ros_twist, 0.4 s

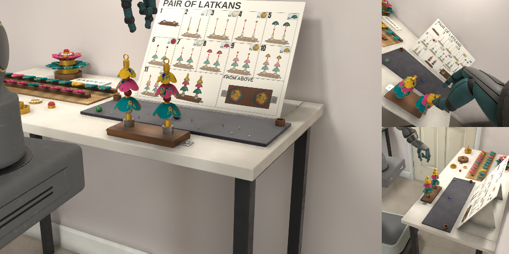R 423 -78 243, 6 0 -100, 97 -24 6, 18, tips 13 18 104, 13 61 105, 6 36 62. Camera -422 -512 344, 89 35 -31, 36 -93 0

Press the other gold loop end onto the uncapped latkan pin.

twist: {linear: {x: -0.004, y: -0.005, z: 0.001}, angular: {x: 0.00, y: 0.00, z: 0.00}}
gripper: {position: 0.019}
thumb: {thumb_x: 0.000, thumb_y: 0.000, thumb_z: 0.000}
index: {index_x: 0.000, index_y: 0.000, index_z: 0.000}
middle: {middle_x: 0.000, middle_y: 0.000, middle_z: 0.000}
